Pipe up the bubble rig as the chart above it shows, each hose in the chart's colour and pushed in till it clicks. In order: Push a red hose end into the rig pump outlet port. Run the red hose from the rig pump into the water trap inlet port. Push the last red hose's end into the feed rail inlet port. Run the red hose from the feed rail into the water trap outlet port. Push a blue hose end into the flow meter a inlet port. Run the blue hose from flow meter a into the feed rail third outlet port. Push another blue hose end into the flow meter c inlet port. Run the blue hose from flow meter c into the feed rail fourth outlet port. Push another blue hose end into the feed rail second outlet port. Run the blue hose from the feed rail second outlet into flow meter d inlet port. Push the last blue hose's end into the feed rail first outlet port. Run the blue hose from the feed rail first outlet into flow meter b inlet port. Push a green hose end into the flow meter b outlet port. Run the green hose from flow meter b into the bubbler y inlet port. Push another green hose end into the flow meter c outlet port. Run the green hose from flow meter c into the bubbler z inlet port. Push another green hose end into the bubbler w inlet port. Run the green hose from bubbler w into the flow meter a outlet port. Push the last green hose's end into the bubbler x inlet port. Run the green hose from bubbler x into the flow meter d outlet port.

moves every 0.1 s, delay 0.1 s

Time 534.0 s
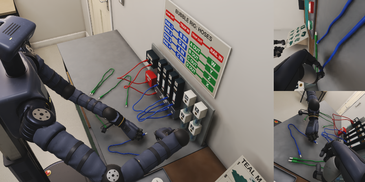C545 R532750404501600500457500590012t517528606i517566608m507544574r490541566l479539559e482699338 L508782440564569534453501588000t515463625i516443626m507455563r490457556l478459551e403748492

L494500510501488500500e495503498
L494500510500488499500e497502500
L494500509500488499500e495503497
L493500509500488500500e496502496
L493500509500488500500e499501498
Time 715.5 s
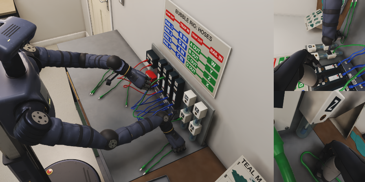C545 R558790425500600500577500436002t517535607i518559608m506543574r490540566l478539559e471728397 L517718473561568541445500583011t515472624i515434625m506457574r490460566l479461559e425717525

Ri501495500
Rt500501500i500495500
Rt500502500i500495500
Rt500503499i500495499
Rt500505499i501495499
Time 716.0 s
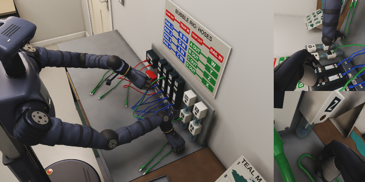C545 R558790425500600500577500436000t517536607i519553608m506543574r490540566l478539559e471728397 L517718473561568541445500583011t515472624i515434625m506457574r490460566l479461559e425717525

Ri501495498
Rt501503498i501497498
Rt501505497i501494497m500500498r500501498l501500499
R500501500t501508495i501492495m500500497r500500497l501500497
Rm500500497r500500497
Rm500500497r500500497l501500497
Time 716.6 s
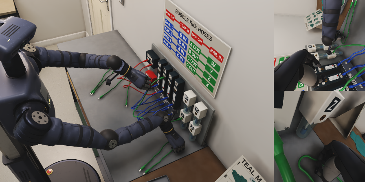C545 R558790425500600500577500436000t517537607i519553608m506543573r490540564l479539558e471728397 L517718473561568541445500583011t515472624i515434625m506457574r490460566l479461559e425717525

Rm500500497r500500497
Rm500500497r500500497l500500498
Rm500500497r500500497l500500498
Rm500500497l500500498
Rm500500497r500501498l500501498
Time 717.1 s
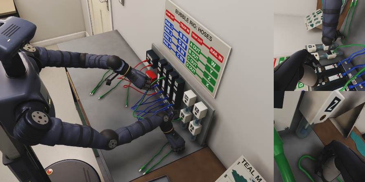C545 R558790425500600500577500436000t517537607i519553608m506543567r490540559l479539554e471728397 L517718473561568541445500583011t515472624i515434625m506457574r490460566l479461559e425717525

Rm500500497
R500498500r500501498l500501499
R500494500m500501498r499501499l500501499
R500490500
R500487500500501500500m500501499r500501499l500501499
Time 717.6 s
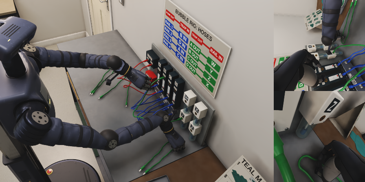C545 R558789425500600500577500436000t517537607i519553608m507544564r490541557l478541552e471728396 L517718473561568541445500583011t515472624i515434625m506457574r490460566l479461559e425717525

R500484500r500502499
R500484500
R500491499
R500497499
hold
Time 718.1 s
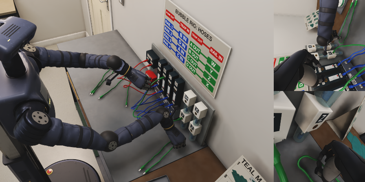C545 R557782425500600500576500435000t517537607i519553608m507545563r490543556l478542551e472728395 L517718473561568541445500583011t515472624i515434625m506457574r490460566l479461559e425717525

hold
hold
hold
hold
hold
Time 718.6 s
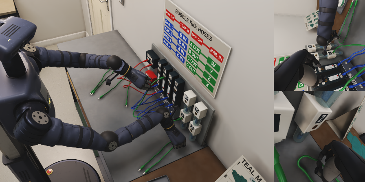C545 R558782425500600500576500435000t517537607i519553608m507545563r490543556l478542551e472728395 L517718473561568541445500583011t515472624i515434625m506457574r490460566l479461559e425717525

hold
R498495500500498500500t501509495
R496488500500497500500i502491495
R492480499500495500500
R489474499500493500500
